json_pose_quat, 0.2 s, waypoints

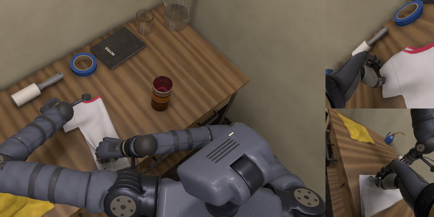R 276 330 37, 7 21 -97, 3 98 21, 0, tips 16 41 125, 23 54 126, 3 48 126, -13 47 122, -28 49 109. L 447 531 15, 1 0 -100, -73 -68 0, 34, tips 14 -22 124, 21 -71 125, 4 -72 125, -12 -72 122, -28 -74 109. Camera -178 184 1200, 51 -4 -86, 7 -99 9
{"right": {"position": [0.276, 0.330, 0.037], "rotation": [0.033, 0.019, 0.994, 0.107], "gripper": 0.000, "thumb": [0.016, 0.041, 0.125], "index": [0.023, 0.054, 0.126], "middle": [0.003, 0.048, 0.126], "ring": [-0.013, 0.047, 0.122], "little": [-0.028, 0.049, 0.109]}, "left": {"position": [0.447, 0.531, 0.015], "rotation": [0.001, -0.918, 0.398, -0.002], "gripper": 0.034, "thumb": [0.014, -0.022, 0.124], "index": [0.021, -0.071, 0.125], "middle": [0.004, -0.072, 0.125], "ring": [-0.012, -0.072, 0.122], "little": [-0.028, -0.074, 0.109]}}

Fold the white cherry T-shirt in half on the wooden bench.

{"right": {"position": [0.277, 0.331, 0.037], "rotation": [0.032, 0.019, 0.994, 0.107], "gripper": 0.001, "thumb": [0.017, 0.061, 0.117], "index": [0.020, 0.041, 0.121], "middle": [0.004, 0.042, 0.123]}, "left": {"position": [0.446, 0.532, 0.010], "rotation": [0.000, -0.918, 0.397, -0.001], "gripper": 0.022, "thumb": [0.015, -0.028, 0.124], "index": [0.021, -0.063, 0.125], "middle": [0.004, -0.063, 0.126], "ring": [-0.012, -0.063, 0.122], "little": [-0.028, -0.065, 0.109]}}
